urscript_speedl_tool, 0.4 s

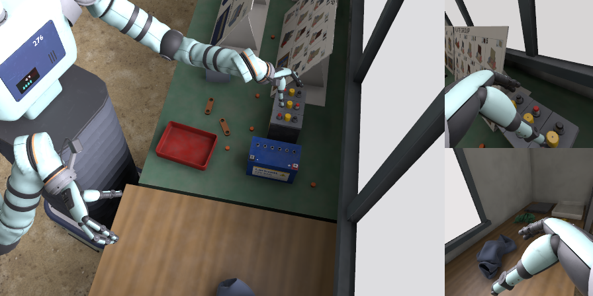R -208 805 287, 79 61 1, 3 -2 -100, 81, tips 13 -10 103, 18 89 104, 3 90 105. L 225 977 735, 44 84 -33, -61 0 -80, 81, tips 13 9 104, 20 -86 105, 5 -87 105. Base. Camera 1153, 2 87 49, 100 -2 0

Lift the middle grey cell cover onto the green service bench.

speedl(in_tool([0.000, 0.000, 0.000, 0.00, 0.00, 0.00]), a=5) # right
rq_move(0) # right
set_thumb([0.000, 0.000, 0.000]) # right
set_index([0.000, 0.000, 0.000]) # right
set_middle([0.000, 0.000, 0.000]) # right
speedl(in_tool([-0.013, -0.003, 0.023, 0.00, 0.00, 0.00]), a=5) # left
rq_move(104) # left
set_thumb([0.002, -0.040, 0.001]) # left
set_index([-0.001, 0.033, 0.000]) # left
set_middle([0.000, 0.036, -0.001]) # left
set_base([0.000, 0.000, 0.000])
